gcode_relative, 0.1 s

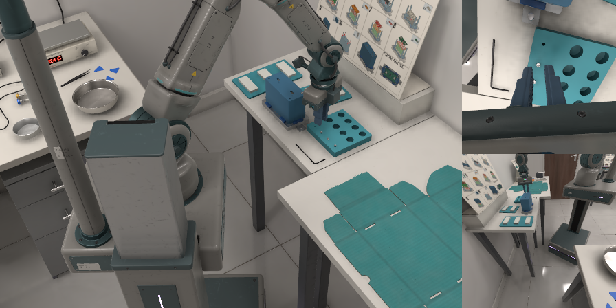R 330 -387 870, 0 0 -100, 75 -66 0, 14. Base. Camera -835 -232 1899, 71 6 -70, 2 -100 -6

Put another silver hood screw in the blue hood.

G91 G1 X-1.2 Y-1.1 Z-6.6 A0.0 B0.0 C2.4 S14.1
